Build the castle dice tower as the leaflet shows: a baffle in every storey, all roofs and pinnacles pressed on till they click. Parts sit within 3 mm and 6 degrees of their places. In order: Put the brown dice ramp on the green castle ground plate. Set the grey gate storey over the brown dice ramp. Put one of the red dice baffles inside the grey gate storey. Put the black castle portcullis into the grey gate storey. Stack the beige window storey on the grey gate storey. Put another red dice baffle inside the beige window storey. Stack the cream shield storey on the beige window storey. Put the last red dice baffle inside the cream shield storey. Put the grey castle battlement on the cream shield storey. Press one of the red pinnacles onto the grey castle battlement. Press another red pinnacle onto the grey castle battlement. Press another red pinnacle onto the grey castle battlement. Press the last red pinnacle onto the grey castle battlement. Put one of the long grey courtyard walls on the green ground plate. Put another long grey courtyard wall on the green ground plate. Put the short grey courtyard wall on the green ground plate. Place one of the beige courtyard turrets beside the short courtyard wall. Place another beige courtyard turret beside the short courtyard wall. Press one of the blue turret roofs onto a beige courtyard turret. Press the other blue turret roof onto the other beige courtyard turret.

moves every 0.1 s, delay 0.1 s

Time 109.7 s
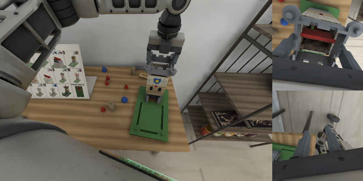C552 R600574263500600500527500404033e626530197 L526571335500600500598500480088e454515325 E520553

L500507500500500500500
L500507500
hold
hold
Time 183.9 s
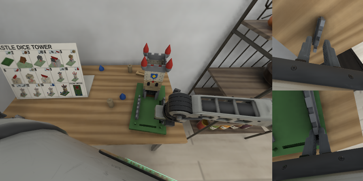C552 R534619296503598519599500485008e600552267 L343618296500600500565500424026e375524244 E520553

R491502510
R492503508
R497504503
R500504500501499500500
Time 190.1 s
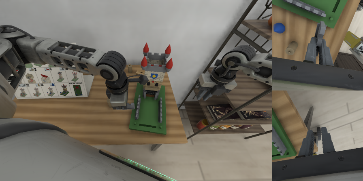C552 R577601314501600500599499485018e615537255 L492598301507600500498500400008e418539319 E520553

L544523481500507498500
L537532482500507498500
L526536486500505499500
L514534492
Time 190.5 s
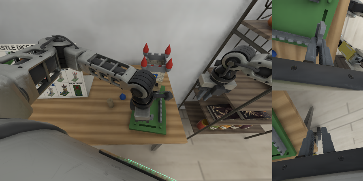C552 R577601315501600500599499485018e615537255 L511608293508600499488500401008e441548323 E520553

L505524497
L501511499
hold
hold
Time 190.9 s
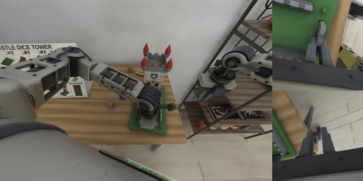C552 R577601315501600500599499485018e615537255 L515619291508600499486500401008e445555321 E520553

L500500501
L501501502
L501503501501500500500
L501504500
L500505500
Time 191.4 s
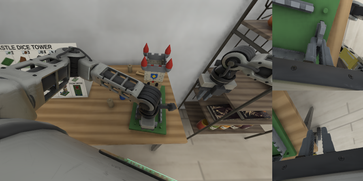C552 R577601315500600500599499485018e615537255 L515620291509600500486501401008e445555321 E520553

L500505500
L500503499
L500501498
L499502498
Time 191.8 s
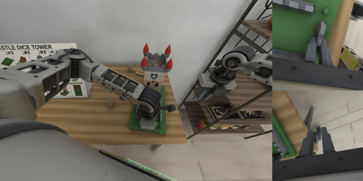C552 R577601315500600500599499485018e615537255 L515621291508600500486501401008e446556321 E520553

hold
hold
L500501500
L499501500
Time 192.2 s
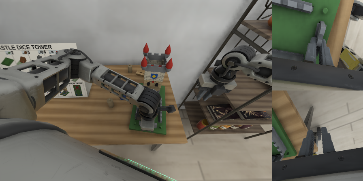C552 R577601314500600500599499485018e615537255 L515622291509600500486502401008e446556321 E520553

L498501501
L498501501
L499501501500500501500
L500503501500500504500
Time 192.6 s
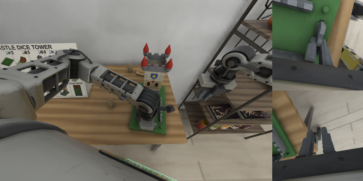C552 R577601315500600500599500485018e615537255 L515622291509600500486501401008e445556321 E520553

L500504500501500506500e514497502
L500504500501500505500
L501504500501500504500
hold
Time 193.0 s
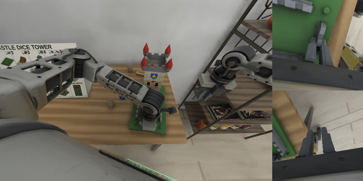C552 R577601315500600500599500485018e615537255 L515624291502600501486501401008e449556321 E520553

hold
L500501500
hold
hold
L500501500500500500510
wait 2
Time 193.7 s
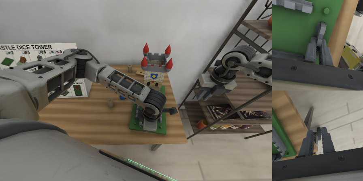C552 R577601315500600500599499485018e615537255 L515624291500600501485501401012e451556321 E520553

hold
L500494500
L500483500
L499469501
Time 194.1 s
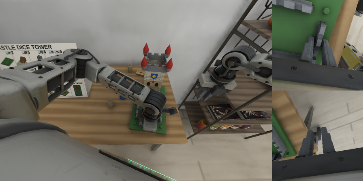C552 R577601315500600500599499485018e615537255 L515623291500600501485501401018e451556321 E520553

L497458503500499500500
L488457508500498500500
L475464515499498500500
R500500500 L465475522499497500532
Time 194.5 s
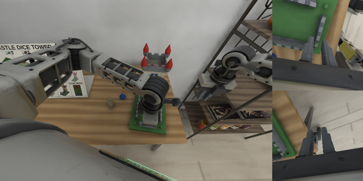C552 R577601315500600500599500485018e615537255 L512607292500600501487501401018e448548324 E520553

L459487526500497500500
L456497527500497501500
L455503527500496501500
L456508527500496500500
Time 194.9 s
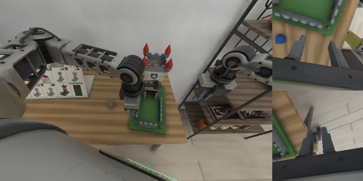C552 R577601315500600500599500485018e615537254 L496600303500600501491501400050e426541321 E520553

L456511527499497500500e454491476
L457514527499497501500
L459516526500497501500
L465518521500497500500
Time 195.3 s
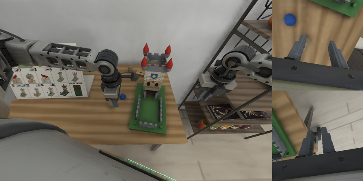C552 R577601314500600500599500485018e615537254 L477605315500600500496500400050e405538311 E520553

L475519515
L486515509
L494507503
L499501500
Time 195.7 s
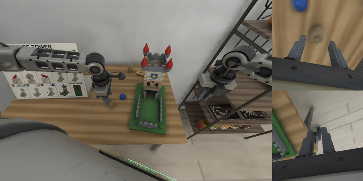C552 R577601314500600500599500485018e616537254 L465612322501600499499499400050e398538305 E520553

hold
hold
L502509501
L502517501501499501500
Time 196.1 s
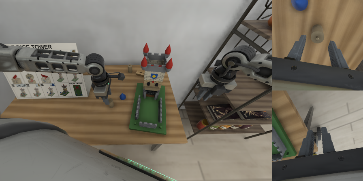C552 R577601314500600500599499485018e615537254 L465613322500600500499500400050e397538304 E520553

L501521501
L501519500
L500512500
hold
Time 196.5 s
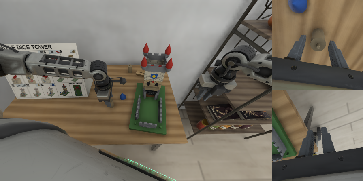C552 R577601314500600500599499485018e615537254 L466621322499600500500500400050e400542306 E520553

hold
L500499500500500500460
L500499500500500500460
L500500500500500500460
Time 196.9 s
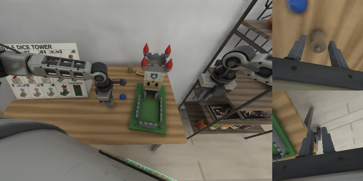C552 R577601315500600500599499485018e615537255 L466622322499600500500500400046e400542306 E520553

L500500500500500500490
L501498500500500500490
L502489498500500500490
L507479495
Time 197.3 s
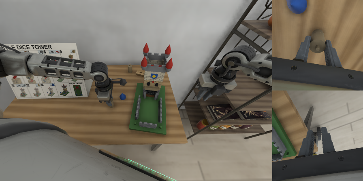C552 R577601314500600500599499485018e615537254 L466621322499600500500500400031e400542306 E520553

L518476485500498500500
L530477475500497500500e518498516
L537479469500496500500
L539481467499496500500
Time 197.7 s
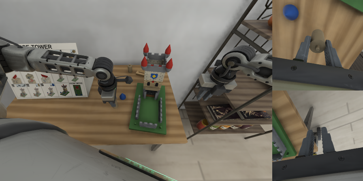C552 R577601314501600500599499485018e615537254 L475611314500600501503501400031e403540309 E520553

L539484467499496500500
L539487467500496500500
L539494467500496499500
L536502470499497499500e549512512
